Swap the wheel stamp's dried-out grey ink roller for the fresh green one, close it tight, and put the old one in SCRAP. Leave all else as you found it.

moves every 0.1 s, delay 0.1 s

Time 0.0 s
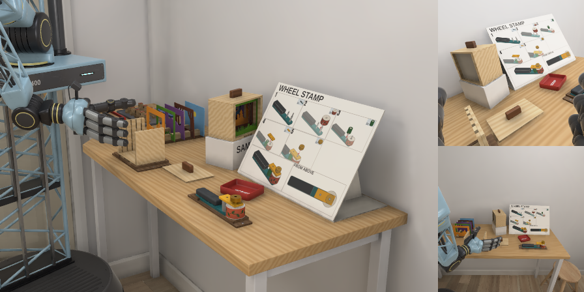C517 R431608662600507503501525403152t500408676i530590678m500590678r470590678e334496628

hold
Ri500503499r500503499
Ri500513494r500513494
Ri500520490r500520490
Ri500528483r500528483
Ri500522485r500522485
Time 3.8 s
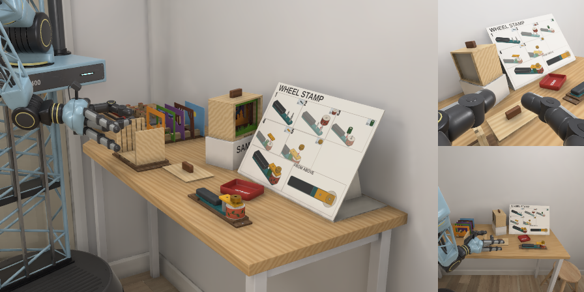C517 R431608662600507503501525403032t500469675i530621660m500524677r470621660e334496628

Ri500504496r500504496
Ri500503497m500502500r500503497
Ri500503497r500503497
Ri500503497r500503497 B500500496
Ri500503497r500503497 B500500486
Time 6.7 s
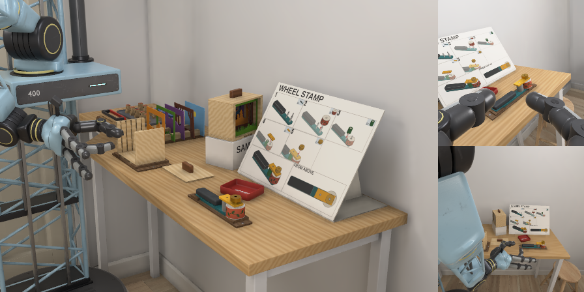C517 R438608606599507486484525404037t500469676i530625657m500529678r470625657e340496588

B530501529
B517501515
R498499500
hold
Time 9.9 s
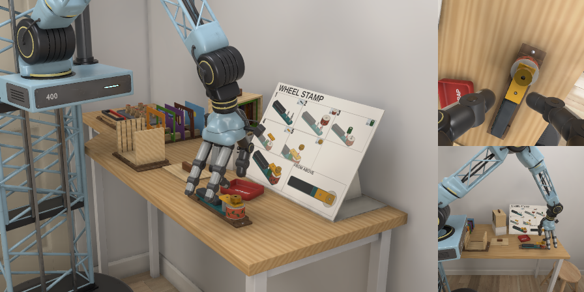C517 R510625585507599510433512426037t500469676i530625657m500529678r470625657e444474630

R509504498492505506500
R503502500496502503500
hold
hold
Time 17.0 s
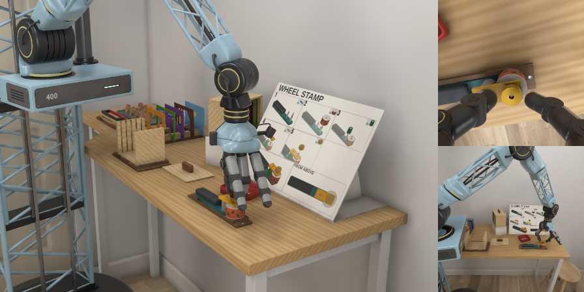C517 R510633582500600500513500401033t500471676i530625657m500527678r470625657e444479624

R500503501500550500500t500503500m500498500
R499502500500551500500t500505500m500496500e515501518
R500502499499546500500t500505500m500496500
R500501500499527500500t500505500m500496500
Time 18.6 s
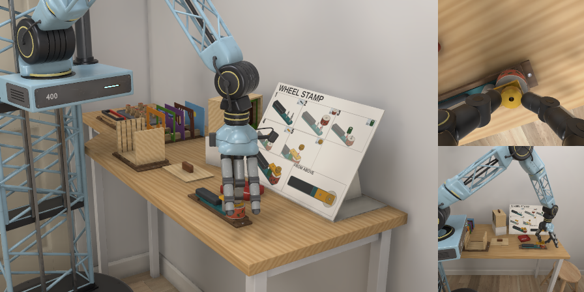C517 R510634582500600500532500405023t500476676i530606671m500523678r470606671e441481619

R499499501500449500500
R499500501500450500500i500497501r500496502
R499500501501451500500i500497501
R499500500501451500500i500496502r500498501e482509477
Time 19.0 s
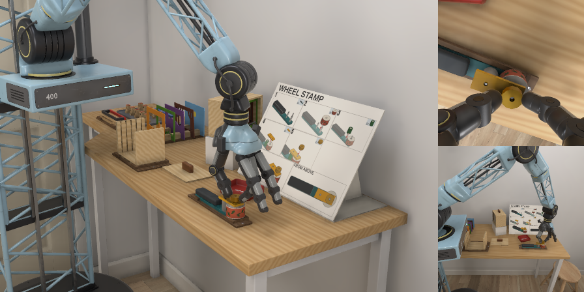C517 R510634582500600499589500454023t500477675i530602673m500523678r470601674e434483611

R499500500500451500500i500495503m500488496r500498501
R499500501500451500500i500495502r500498501
R499500501501452500500
R499500500501453500500
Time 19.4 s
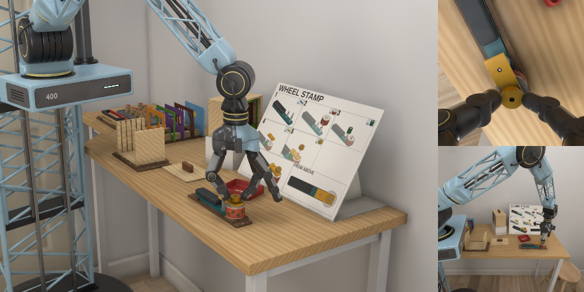C517 R510634582500600499596500528023t500477676i530596676m500523678r470599675e427487602

R499500500500453500500e485513481
R499500501500453500500
R499500501500461501500t500504499i500499500m500493498r500499500
R499500501500480500500t500501500i500499500m500499500r500499500
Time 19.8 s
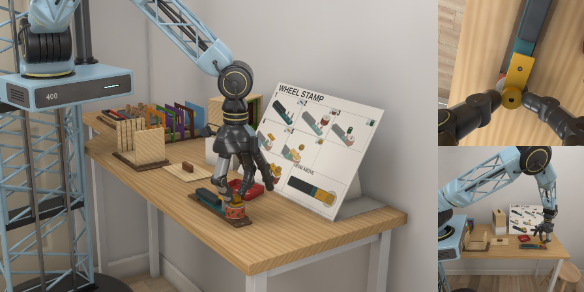C517 R509634582500600500555500583023t500476676i530595676m500523678r470599675e421492595

R500499501500502500500t500500499i500501500m500501500r500501500
R500498501500526500500t500500499i500501500m500501500r500501500
R500497501500542500500t500499500m500501500e510489513
R499497500500547500500m500501500
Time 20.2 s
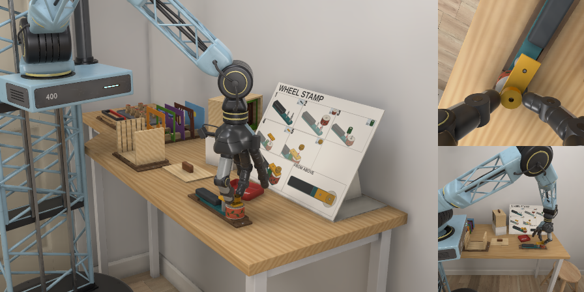C517 R509634582500600499567500574025t500475675i530596676m500524678r470599675e423489598

R499496499500547500500t500496500m500504500
R500497500500548500500t500496500i500507497m500503500r500506497
R501499500500549500500i500511494r500510494
R500500500500549500500t500498500i500517490r500513491
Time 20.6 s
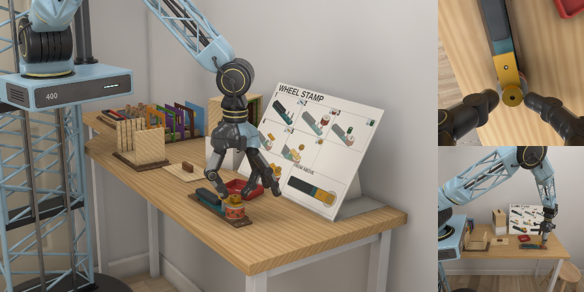C517 R509632582500600500599500510032t500472676i530599674m500527678r470602674e429484606

R500500500500549500500i500516490r500513491
R500499500500549500500t500499500i500515490r500514489
R500500500500549500500i500511491r500512491e514494518
R501500501500550500500i500507494r500508493
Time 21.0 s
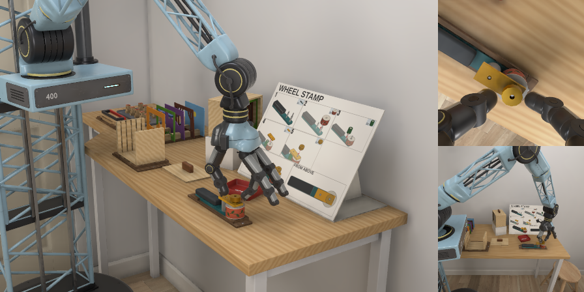C517 R509633582500600500580500439033t500471676i530619662m500527678r470618662e436481614

R501500501500551500500i500504496
R501501501499551501500i500503497r500502498
R500503500499551501500i500505496e516499519
R500503500500551500500i500503497
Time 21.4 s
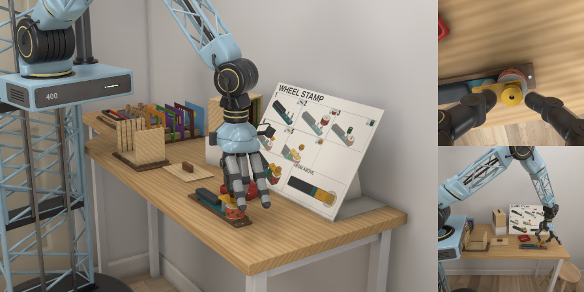C517 R510633582500600500513500401033t500470676i530620661m500527678r470624657e443479623

R499503500500551500500t500503500i500505496m500497500
R500502501499551500500t500505500m500495500
R501502501499546500500m500495500
R500501500500527500500t500505500m500495500
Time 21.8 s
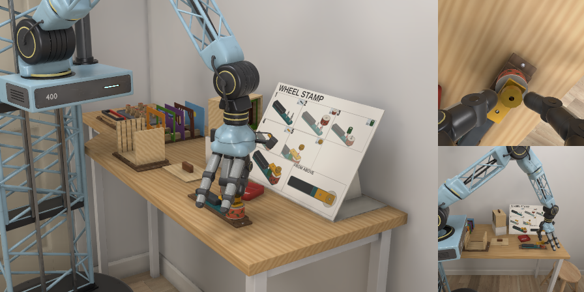C517 R510634582500600500440500420028t500473676i530622659m500525678r470625657e450480631

Rt500501500m500497499
Rt500503499i500499500m500494498r500497503
Rt500506497i500495504m500490496r500493506
R500500500499494500500i500492506m500490496r500493506
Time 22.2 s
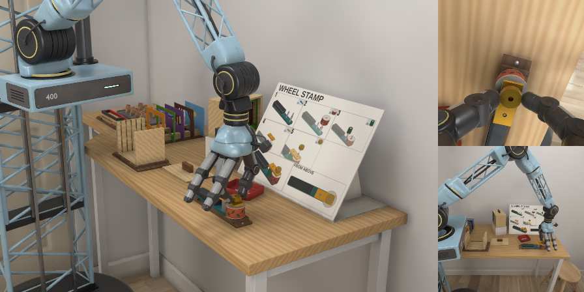C517 R510634582500600500428500430024t500475676i530620661m500522678r470623658e451480632

R500500500499476500500t500507498i500493505m500489497r500492506
R500499500500457500500i500496503m500489497r500492506
R500499500500449500500i500499501r500492506
R500499500500448500500r500492505
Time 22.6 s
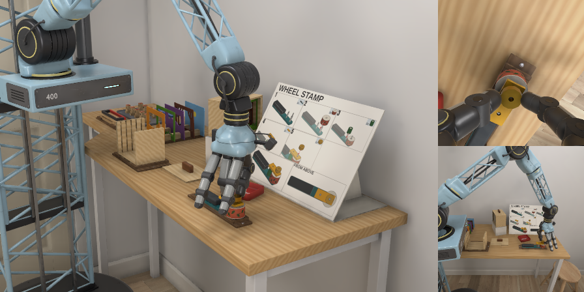C517 R510634582500600499466499406022t500476675i530608671m500522678r470614666e447479627

R500499500500448501500t500507498i500500499r500492505e483502477
R500500500500449501500r500492505
R500500500501449500500i500499500r500492505
R500500501501449500500i500493504r500492504
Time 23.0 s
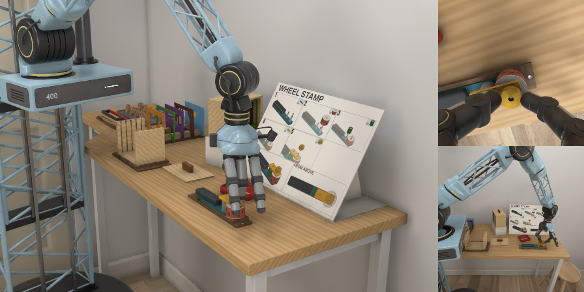C517 R510634582500600499543499410022t500476675i530607670m500522678r470604672e440481618

R500500500501449500500
R500500500501450500500
R499500501500451500500i500496502r500497501
R499500501500451501500e483509480
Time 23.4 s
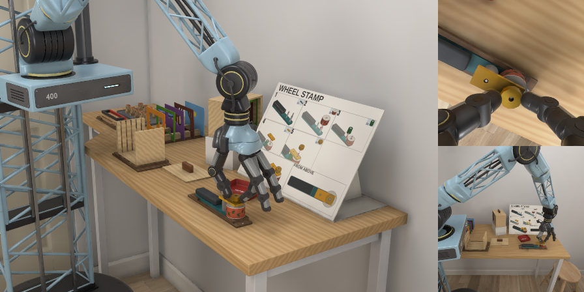C517 R510634582500600499594500466022t500476675i530601674m500522678r470597675e433483609

R500499501501451501500
R499500501501452500500i500498501m500488496
R499500501500453500500
R499500501500454500500
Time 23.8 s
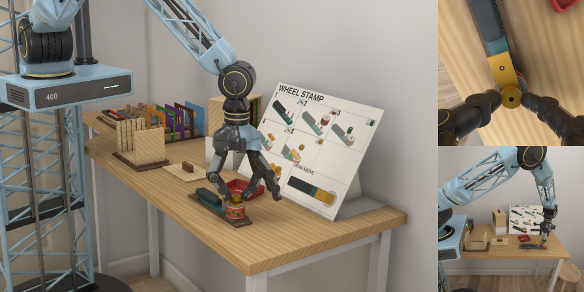C517 R510634582500600499592500538022t500477675i530598675m500522678r470595676e426488601

R499500501501454501500
R499500501501456501500t500505498i500499500m500490496e487514482
R499500501500471500500t500502499m500496499
R499500501t500501500i500501500m500501500
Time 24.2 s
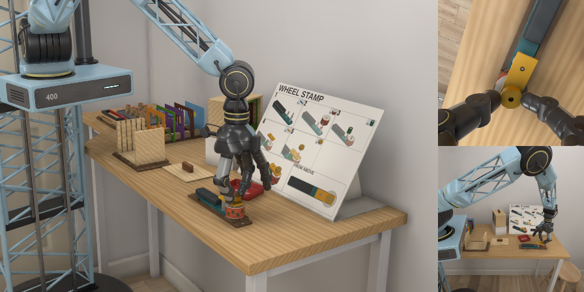C517 R510634582500600499549501587022t500476676i530597676m500521678r470595676e421492594

R500499502500515500500t500501500
R500498501500536500500t500500499m500502500
R500496501500545500500
R499496500500547500500t500498500m500502500
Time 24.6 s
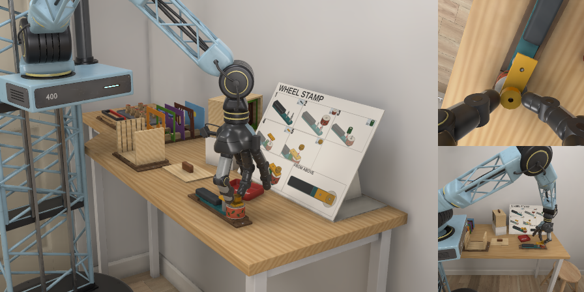C517 R510634582500600499573501569026t500475675i530598675m500524678r470595676e424488599

R499497499500548500500t500496500m500504500e511488516
R500498499500549500500i500511494r500512494
R500499500500549500500i500514492r500517491
R500500500499549500500i500519486r500517490
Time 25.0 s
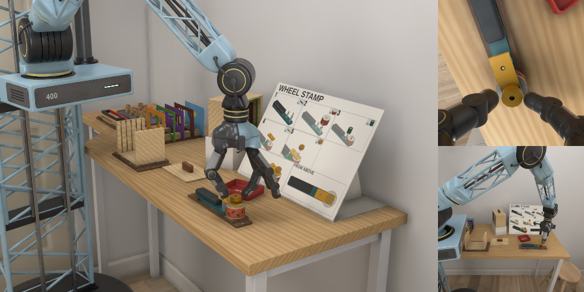C517 R510632582500600500600500501032t500472675i530604673m500527678r470601673e430484607

R500500500499549500500i500514489r500516489
R500499500500549499500t500499501i500510492r500513490e513493518
R500500500500550499500i500508493r500510492
R500500501500550500500i500509492
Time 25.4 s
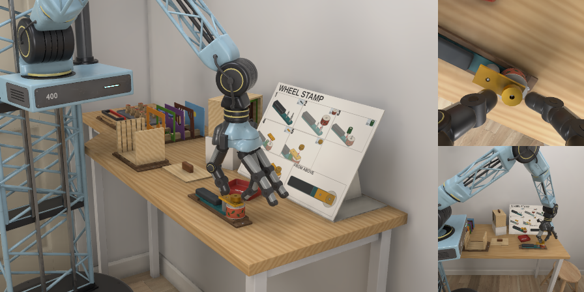C517 R510633582500600500574500432034t500470676i530618663m500528678r470620660e437480615

R501501501499551500500i500505496
R500502500499551500500i500503497e516498519
R499503500500551500500i500505496r500501499
R500503500500551500500t500502500i500503497m500499500
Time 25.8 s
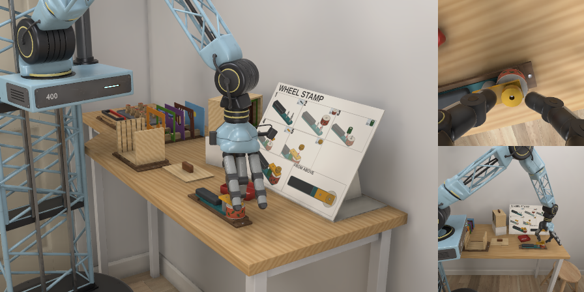C517 R510633582500600499504499400034t500470676i530621660m500528678r470624658e444479624

R501502500499551500500t500505500m500495500
R500502501499550500500t500506500
R499501500500537500500t500506500m500495500
R500500500500516500500t500502499m500498499
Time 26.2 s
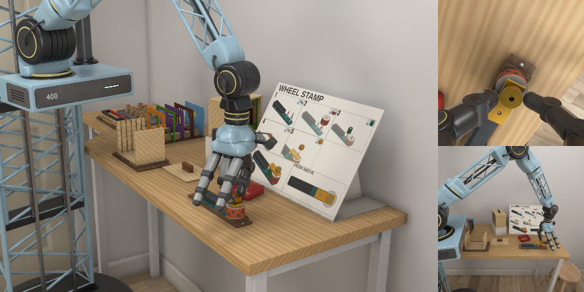C517 R510634582500600500434500425026t500474676i530624657m500524678r470624657e451480632

Rt500503498i500497503m500494498r500497503
Rt500506497i500493506m500489496r500493506
Ri500493506m500489496r500493506
R499500500500486500500t500507498i500492506m500489496r500492506
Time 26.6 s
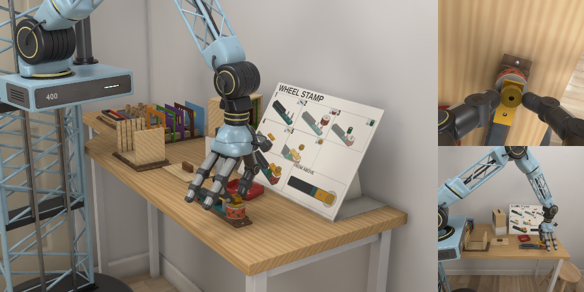C517 R510634582500600500429500429023t500476675i530620661m500522678r470620661e451480633

R499500500500466500500i500492506r500492506
R499500499500453500500i500492506m500490497r500492506e483500478
R500500499500449500500i500492505r500492505
R500500500501448500500i500492505r500492505
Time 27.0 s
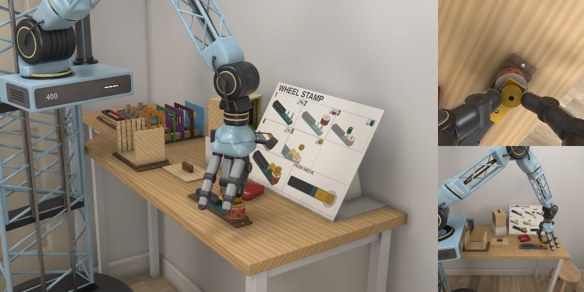C517 R509634582500600499475499403022t500476675i530611668m500522677r470611668e445480625

R500500500501448500500i500492505r500492505
R499500500500449500500i500492505m500489497r500492505
R499500500500449500500r500492504
R500500500501449500500
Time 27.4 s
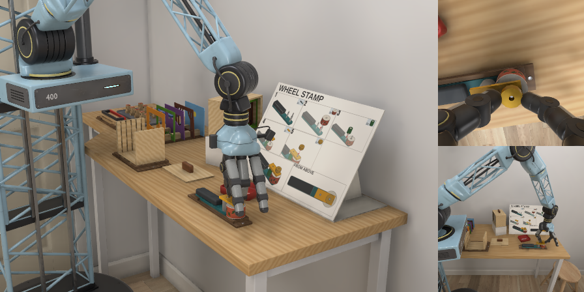C517 R509634582500600499551499414022t500477675i530602674m500522678r470602673e438481617

R500500500501450500500e482508476
R500500500500451500500r500497501
R500500501500451500500
R500500501501451501500
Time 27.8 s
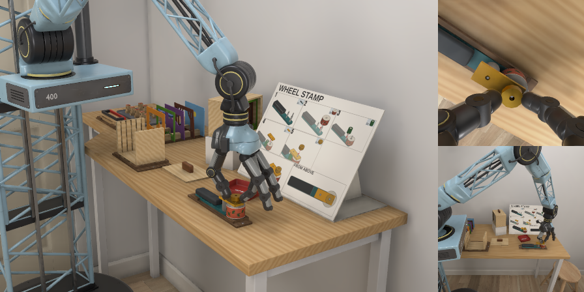C517 R510634582501600499597499474023t500477675i530599675m500523678r470596676e431484607

R500500500501451501500
R499500501500452500500e484512479
R499500501500453500500
R499500501500454500500
